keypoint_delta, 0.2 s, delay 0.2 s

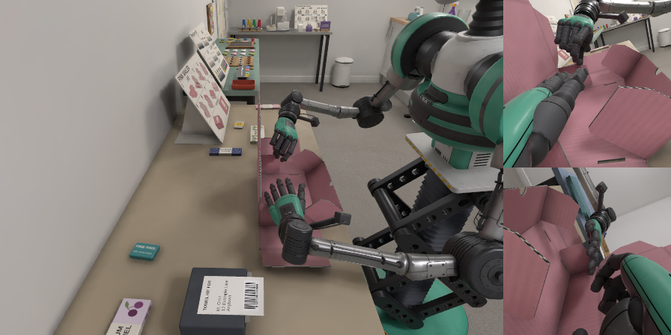R 80 480 773, -44 81 -40, 18 -36 -92, 29, tips 17 16 107, 16 77 108, 6 43 74, -10 41 66, -21 39 60. L 120 533 583, 26 82 52, 29 44 -85, 29, tips 55 -104 75, 27 -143 97, 4 -153 102, -18 -145 98, -39 -124 84. Base. Camera 560, 0 55 84, 100 0 0

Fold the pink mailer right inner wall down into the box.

R511463504511503491510504500t500500500i500500500m500500499r500500499l500500500 L496507500510499497506496504t500500500i500501501m500500500r500500500l497502503 B500500500
